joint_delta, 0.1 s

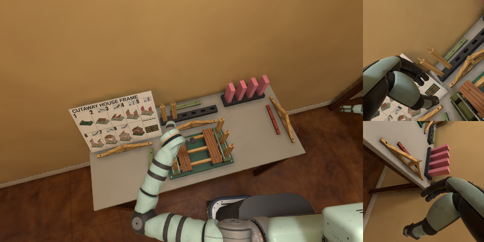R joints 34 57 -6 52 116 -88 -75, 540 -514 195, 36 -14 -92, 35 94 -1, 61, tips 13 3 104, 18 76 105, 3 76 105. L joints 16 69 1 117 84 -98 67, 450 404 306, 1 0 -100, -99 -15 -1, 32, tips 13 -17 105, 18 -62 105, 3 -62 106. Torso joints 324. Base. Camera 104 375 1175, 42 -2 -91, -7 -100 -2

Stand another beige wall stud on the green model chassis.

R499499500499501500499500t500500500i500500500m500500500 L615450423398466494471501t500500500i500500500m500499500 B500500500
